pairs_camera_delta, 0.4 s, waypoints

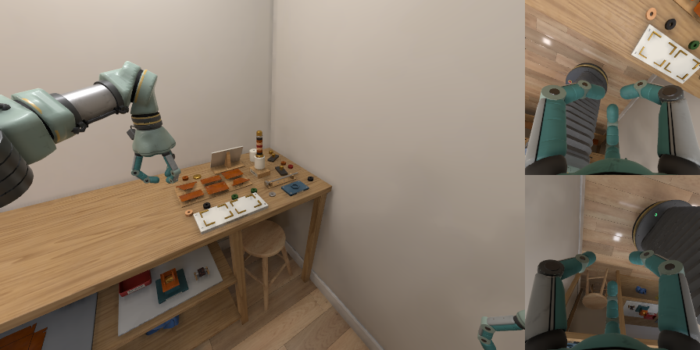R 450 331 344, 0 86 51, -97 13 -21, 56, tips 0 -36 147, 31 18 147, -31 18 147. L -267 14 542, 0 86 51, 3 -51 86, 25, tips 0 21 133, 18 -10 133, -18 -10 133. Base. Head -14 31. Camera 575, 0 -86 -51

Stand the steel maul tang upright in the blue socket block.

R: position x=+1 y=+0 z=+0 rotation rx=-0.1 ry=+0.0 rz=+0.2 grip=-1 thumb thumb_x=+0 thumb_y=+0 thumb_z=-1 index index_x=+0 index_y=+0 index_z=+0 middle middle_x=+0 middle_y=+0 middle_z=+0 | L: position x=+0 y=+0 z=+0 grip=+1 index index_x=-1 index_y=+1 index_z=-1 middle middle_x=+1 middle_y=+0 middle_z=-1 | base forward=+104 left=-31 turn_left=-7.4
